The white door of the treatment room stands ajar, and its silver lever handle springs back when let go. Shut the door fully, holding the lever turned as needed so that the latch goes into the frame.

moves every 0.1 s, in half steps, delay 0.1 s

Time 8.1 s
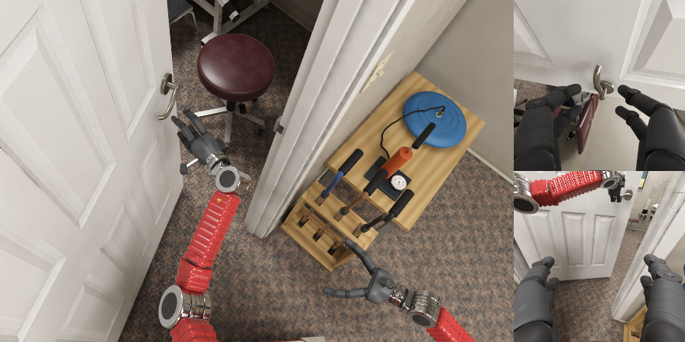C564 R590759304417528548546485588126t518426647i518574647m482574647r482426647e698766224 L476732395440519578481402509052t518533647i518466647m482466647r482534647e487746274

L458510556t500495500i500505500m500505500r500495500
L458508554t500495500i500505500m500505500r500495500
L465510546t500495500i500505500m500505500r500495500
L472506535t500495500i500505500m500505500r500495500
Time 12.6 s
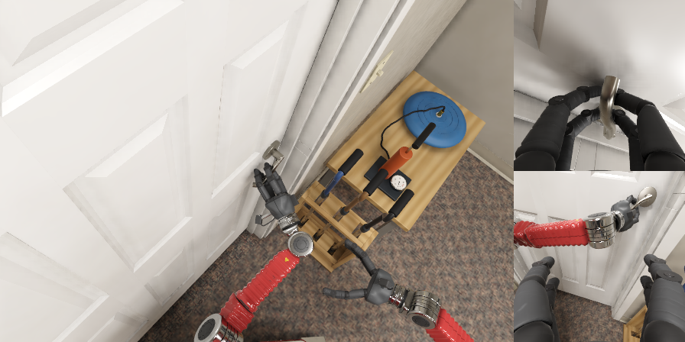C564 R590759303417528548545485588126t518426647i518574647m482574647r482426647e698766224 L535747370454487588457417465000t518509644i518498642m482502640r482512645e509771258

L509504492486500510500t500501500i500499500m500499500r500499500
L502494488480498517500r500499499
L497484482477498520500m500498500r500498499
L493478481475498520500t500501501i500499500m500498501r500498499
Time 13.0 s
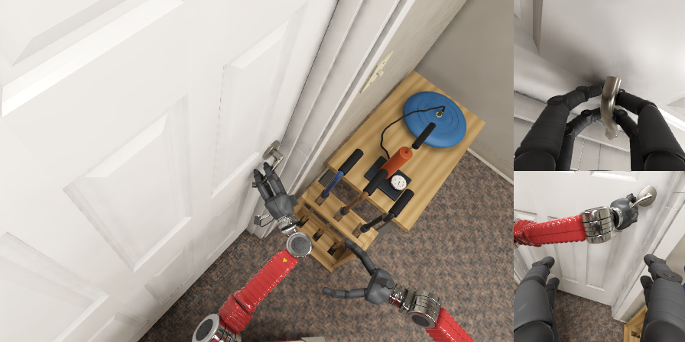C564 R590759304417528548545485588126t518426647i518574647m482574647r482426647e698766224 L535746369456492590461412473000t518510644i518496643m482502640r482516646e507772257

L493474483475498520500t500503500i500497500m500496500r500500499
L492472485477496520500t501508501i500490501m500489503r500504499
L490468486477496520500t501510502i500488502m500485504r500507500
L490468491478496516500t501511503i500489503m500486505r500507501
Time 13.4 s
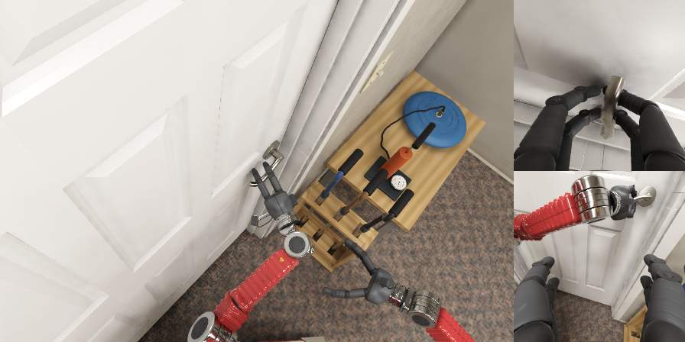C564 R590759304417528548545485588126t518426647i518574647m482574647r482426647e698766224 L533741367457503590473404491004t518513643i518493643m482497641r482516645e505770259

L489468496481496515500t501511504i500493503m500489504r500503502
L486474504486496512500t500510504i500495502r500500501
L485480508489496509500t500509503m500496501r500498500
Lr500498500
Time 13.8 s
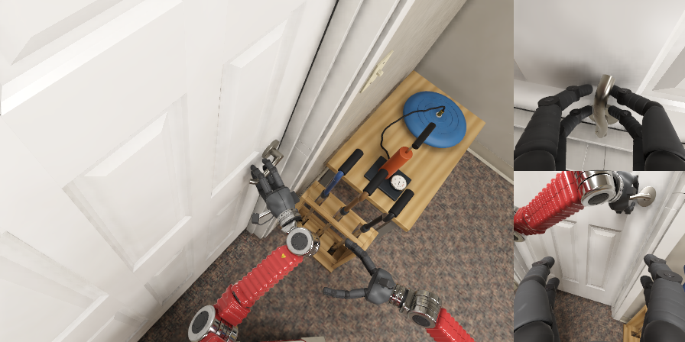C564 R590759304417528548546485588126t518426647i518574647m482574647r482426647e698766224 L531737365454511588484401504020t519518645i518482646m482482646r482522647e505767263

L488490507t500514504
Lt500516505
Lt500517505
Lt501521505i500497500m500497500r500502500
L492492500t501526505i500494501m500494501r500506500
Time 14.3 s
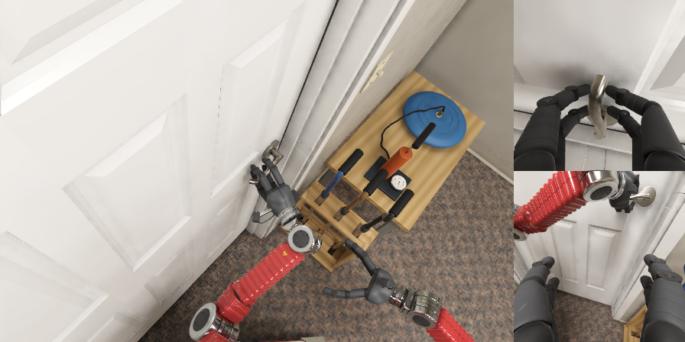C564 R590759304417528548546485588126t518426647i518574647m482574647r482426647e698766224 L531736366453513587485401507019t518515644i518480646m482480646r482520647e506766264

L497490489t501532504i500491500m500491500r500509500
L507490471501500502500t501534501i500489500m500489500r500511500
L521488452t500530498i500488500m500488500r500512500
L540488424502502501500t500509498i500488500m500488500r500512500
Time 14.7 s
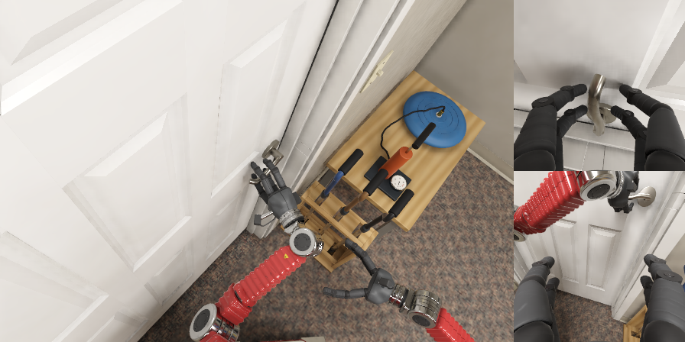C564 R590759304417528548546485588126t518426647i518574647m482574647r482426647e698766224 L532735363453512587486401506056t519544648i518472647m482472646r482528647e506766263

L552488405504500501500t499492500i500490500m500490500r500510500
L551492403t500486501i500494500
L548496412t500489500
L538496430502500501500
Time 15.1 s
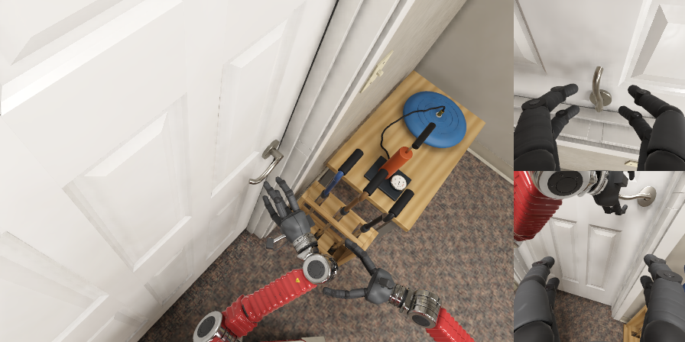C564 R590759304417528548545485588126t518426647i518574647m482574647r482426647e698766224 L542733343453510588487401504069t519545647i518460647m482460646r482540647e511772257

L526498449t500498500
L515498473
hold
hold
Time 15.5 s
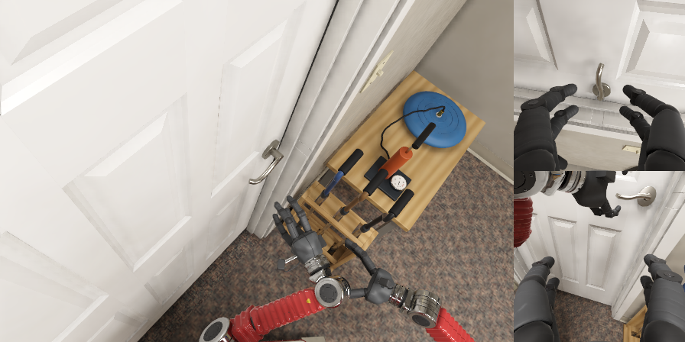C564 R590759304417528548545485588126t518426647i518574647m482574647r482426647e698766224 L547733335453510588487401504066t519541647i518459647m482459646r482541647e513774255

hold
hold
hold
hold
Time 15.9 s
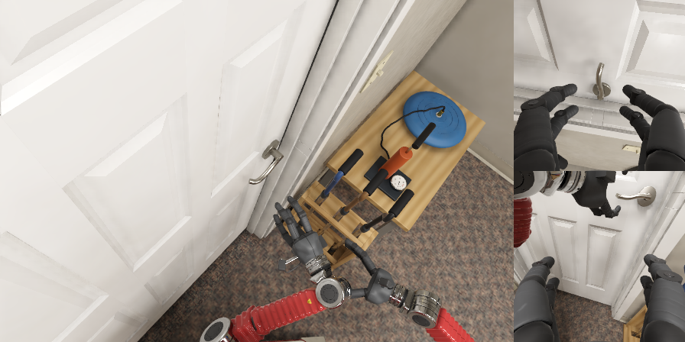C564 R590759304417528548546485588126t518426647i518574647m482574647r482426647e698766224 L547733335453510588487401504066t519541647i518459647m482459646r482541647e513774255

hold
hold
hold
hold
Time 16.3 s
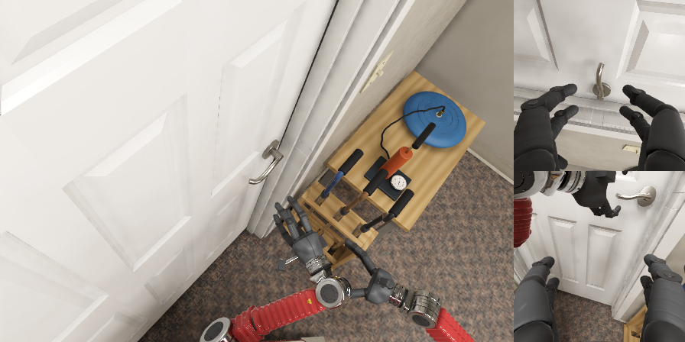C564 R590759304417528548546485588126t518426647i518574647m482574647r482426647e698766224 L547733335453510588487401504066t519541647i518459647m482459646r482541647e513774255

done
